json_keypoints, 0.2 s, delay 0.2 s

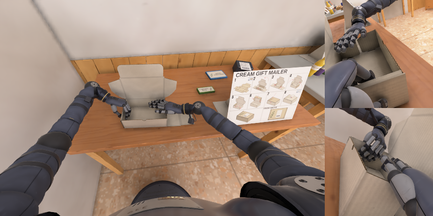R 522 -53 793, 4 57 -82, 42 74 53, 28, tips 53 105 74, 26 143 97, 4 154 102, -18 144 97, -40 123 83. L 524 163 820, -42 -16 -89, 3 98 -19, 4, tips 16 -38 122, 20 -57 124, 4 -57 123, -13 -57 121, -28 -60 109. Base. Head -7 51. Camera 119 -10 1370, 63 -8 -77, -12 -99 0
{"right": {"points": [517.1, -121.6, 891.4, 512.0, -70.6, 780.2, 531.9, -35.4, 805.8], "thumb": [52.9, 105.4, 73.6], "index": [26.2, 143.0, 97.2], "middle": [4.3, 153.6, 101.8], "ring": [-18.0, 144.4, 97.0], "little": [-40.2, 123.3, 82.8]}, "left": {"points": [574.2, 182.3, 927.4, 524.5, 174.6, 817.8, 523.8, 151.1, 822.4], "thumb": [15.6, -38.0, 122.0], "index": [19.8, -57.0, 124.1], "middle": [4.2, -57.1, 123.3], "ring": [-12.6, -56.9, 121.1], "little": [-28.0, -59.5, 108.8]}, "base": [0.0, 0.0, 0.000], "head": [-0.120, 0.888]}

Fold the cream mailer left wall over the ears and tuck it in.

{"right": {"points": [517.4, -122.6, 869.5, 510.3, -70.9, 758.8, 530.9, -35.1, 785.0], "thumb": [50.8, 104.7, 74.3], "index": [26.2, 143.1, 97.1], "middle": [4.5, 153.3, 101.9], "ring": [-18.0, 145.3, 97.1], "little": [-40.3, 121.9, 85.9]}, "left": {"points": [575.7, 187.3, 906.9, 522.1, 182.8, 798.0, 522.5, 145.2, 806.1], "thumb": [15.7, -28.0, 122.6], "index": [19.8, -66.0, 124.2], "middle": [3.9, -65.9, 123.4], "ring": [-12.6, -67.7, 121.1], "little": [-28.1, -70.0, 108.8]}}
